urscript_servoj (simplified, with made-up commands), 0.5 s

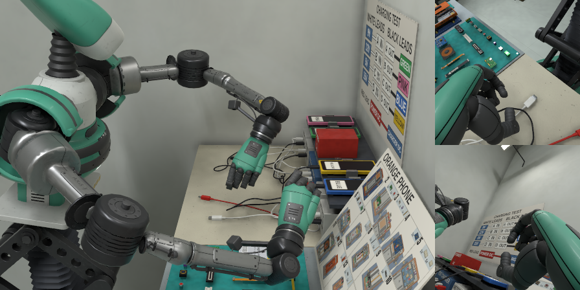R joints 75 44 -93 67 -144 -68 -127, 589 -96 182, 23 95 -19, 14 16 98, 7, tips 17 31 106, 18 63 107, 6 43 74, -10 40 66, -21 39 60. L joints 99 35 -101 84 -52 82 123, 436 91 103, -30 23 -93, 32 94 13, 9, tips 18 -30 107, 18 -65 108, 6 -44 74, -10 -40 66, -21 -39 59. Torso joints 229. Base. Camera 503 -1185 714, -8 93 -36, 100 8 -2
right: servoj([1.3013, 0.7648, -1.6157, 1.1630, -2.5192, -1.1878, -2.2233])
right: rq_move(238)
right: set_thumb([0.017, 0.031, 0.106])
right: set_index([0.018, 0.063, 0.107])
right: set_middle([0.006, 0.043, 0.074])
right: set_ring([-0.010, 0.040, 0.066])
right: set_little([-0.021, 0.039, 0.060])
left: servoj([1.7351, 0.6148, -1.7545, 1.4730, -0.9115, 1.4264, 2.1412])
left: rq_move(231)
left: set_thumb([0.018, -0.030, 0.107])
left: set_index([0.018, -0.065, 0.108])
left: set_middle([0.006, -0.044, 0.074])
left: set_ring([-0.010, -0.040, 0.066])
left: set_little([-0.021, -0.039, 0.059])
set_torso([0.229])
set_base([0.000, 0.000, 0.0000])

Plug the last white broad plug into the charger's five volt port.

right: set_index([0.017, 0.062, 0.108])
right: set_middle([0.006, 0.043, 0.075])
left: servoj([1.6908, 0.6896, -1.7939, 1.5452, -0.9071, 1.2888, 2.2056])
left: set_index([0.017, -0.065, 0.108])
